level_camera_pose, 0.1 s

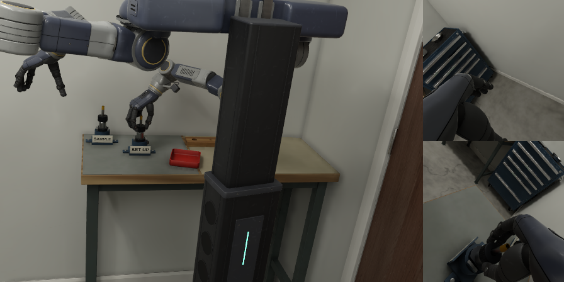R -197 601 1593, 1 100 0, -84 0 -54, 27, tips 14 26 124, 24 68 125, 6 68 125, -10 40 62, -21 40 56. L -435 391 1254, 4 99 14, 97 0 -25, 96, tips 15 12 123, 21 -106 124, 4 -106 125, -13 -107 122, -28 -104 102. Base. Camera 704, 4 37 93, 99 -11 0
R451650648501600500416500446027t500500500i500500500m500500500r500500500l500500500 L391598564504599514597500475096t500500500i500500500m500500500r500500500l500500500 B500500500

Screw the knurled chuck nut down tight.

R451650648501600500401501485013t504532488i498484495m500485494r500500497l500500499 L391598564503599514597500475096
